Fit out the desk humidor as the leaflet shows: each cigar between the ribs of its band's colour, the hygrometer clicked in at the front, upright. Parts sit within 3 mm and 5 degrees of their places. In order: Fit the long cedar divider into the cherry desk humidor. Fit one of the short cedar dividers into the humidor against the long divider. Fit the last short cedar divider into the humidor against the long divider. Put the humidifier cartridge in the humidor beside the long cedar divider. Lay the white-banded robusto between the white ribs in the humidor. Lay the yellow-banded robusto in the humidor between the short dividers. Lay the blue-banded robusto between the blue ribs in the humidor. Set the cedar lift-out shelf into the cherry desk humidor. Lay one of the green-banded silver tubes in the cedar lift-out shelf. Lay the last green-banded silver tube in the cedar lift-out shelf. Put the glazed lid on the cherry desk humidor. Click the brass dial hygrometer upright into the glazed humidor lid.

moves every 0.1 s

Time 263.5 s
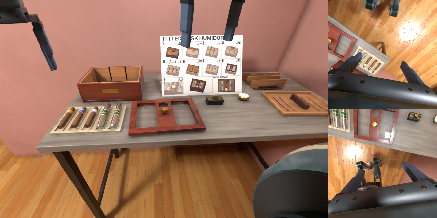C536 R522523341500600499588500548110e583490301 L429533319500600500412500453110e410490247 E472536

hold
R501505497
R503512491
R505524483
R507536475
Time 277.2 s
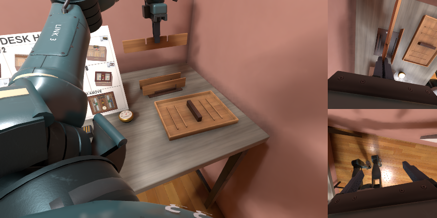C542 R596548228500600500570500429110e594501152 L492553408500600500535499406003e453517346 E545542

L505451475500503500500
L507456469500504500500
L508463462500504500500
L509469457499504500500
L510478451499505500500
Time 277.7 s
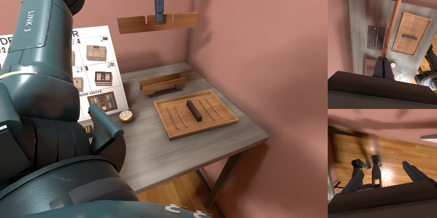C542 R596548228500600500570500429110e594501152 L496533389500600500528500404003e447508341 E545542

L510488448499507500500
L505502448500509500500
L498514452499512500500e471511495
L489528466499514500500e469519497
L482537481499514500500e470526499
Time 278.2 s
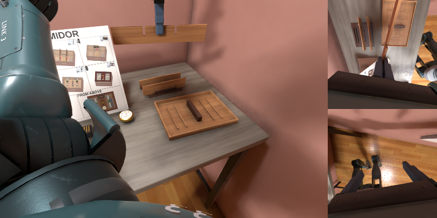C542 R596548228500600500570500429110e594501153 L495538366500600501509501400003e433512339 E545542

L482534494499511500500
L486524500499508500500
L493512501
hold
hold
hold
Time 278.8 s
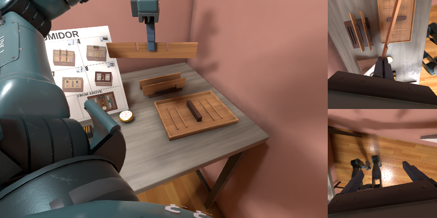C542 R596548228500600500570500429110e595501152 L490547366500600500499500400003e426520338 E545542

B499501503
B497504511
B493508522
B490513534
B486517545
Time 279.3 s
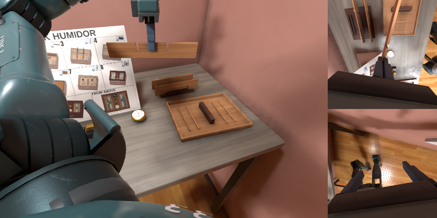C542 R596548228500600500570500429110e594501151 L490547366500600500500500400003e429520339 E545542

B483520555
B480522564
B478524571
B476526576
B475528579
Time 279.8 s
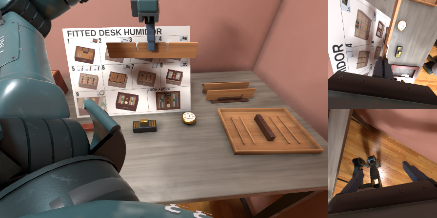C542 R596548228500600500570500429110e594501149 L490547366500600500500500400003e431520340 E545542

L500500500 B475529581
B475528581
B475527579
B476526575
B478524569
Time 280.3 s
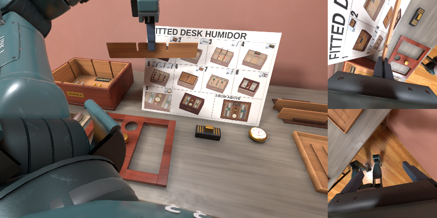C542 R596548228500600500570500429110e595501150 L490547366500600500500500400003e431520340 E545542

B481522561
B484519553
B487515543
B491511532
B494507520
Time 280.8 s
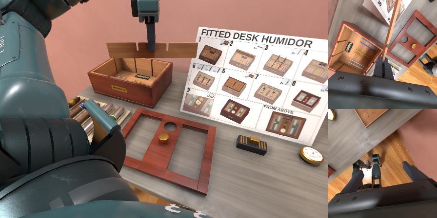C542 R596548228500600500570500429110e595501152 L490547366500600500499500400003e427520339 E545542

hold
hold
hold
hold
hold
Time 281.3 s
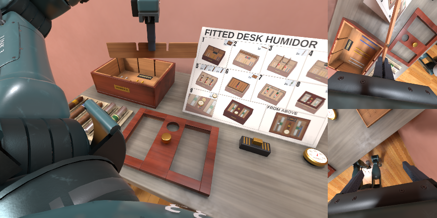C542 R596548228500600500570500429110e595501152 L490547366500600500499500400003e426520338 E545542

L497502507500502500500
L494505516500504500500
L489510528500506500500
L486513536500509500500
L483515543500511500500
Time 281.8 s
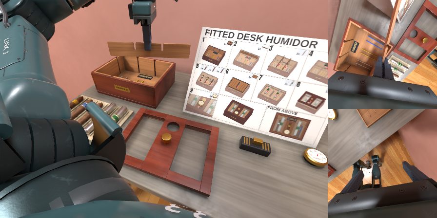C542 R596548228500600500570500429110e595501152 L485551378500600499488499401003e426522339 E545542

L482516546501511500500
L482517547501511500500
L482516547501512500500e514497506
L482516547501512500500e519495507
L483516545501511500500
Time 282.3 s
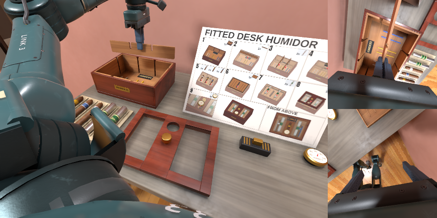C542 R596548228500600500570500429110e595501152 L476560403500600499468499405003e433522342 E545542

L486520536501509500500
L491522525501506500500
L496519513501503500500
L499513505
L500506500
